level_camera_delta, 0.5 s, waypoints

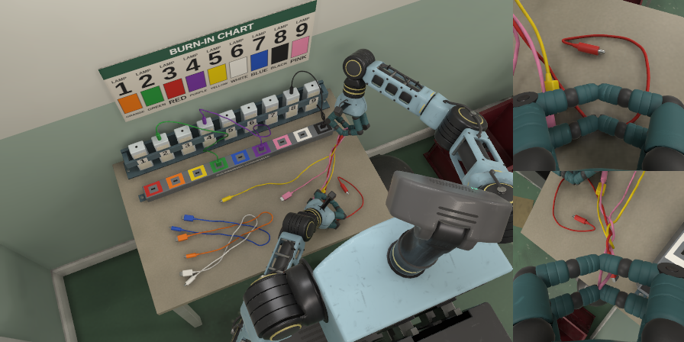R 245 1196 656, -6 88 -47, -81 23 54, 0, tips 19 -4 109, 19 6 110, -19 7 110, -19 -5 109. L 211 1313 478, 52 68 51, 69 0 -72, 0, tips 19 5 109, 19 -6 109, -19 -6 107, -19 5 108. Base. Camera 2125, -1 91 41, 100 1 0

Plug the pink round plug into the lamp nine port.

R507493511502494502500t500507495i500489491m500489491r500509492 L500503498500500500500t500495497i500508495m500507496r500493496
